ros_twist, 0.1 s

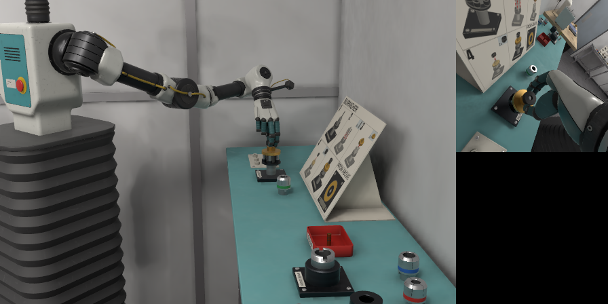R 548 -409 125, 0 0 -100, -64 -77 0, 30, tips 15 25 125, 24 69 126, 7 69 126, -10 42 57, -22 42 52. Base. Camera -884 -1444 578, 73 63 -27, 65 -76 -2

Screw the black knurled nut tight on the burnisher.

twist: {linear: {x: -0.008, y: 0.005, z: 0.002}, angular: {x: 0.01, y: 0.01, z: 1.33}}
gripper: {position: 0.039}
thumb: {thumb_x: 0.001, thumb_y: -0.026, thumb_z: 0.001}
index: {index_x: -0.007, index_y: 0.028, index_z: 0.002}
middle: {middle_x: 0.003, middle_y: 0.038, middle_z: 0.002}
ring: {ring_x: 0.000, ring_y: 0.000, ring_z: 0.000}
little: {little_x: 0.000, little_y: 0.000, little_z: 0.000}
cmd_vel: {linear: {x: 0.000, y: 0.000}, angular: {z: 0.00}}
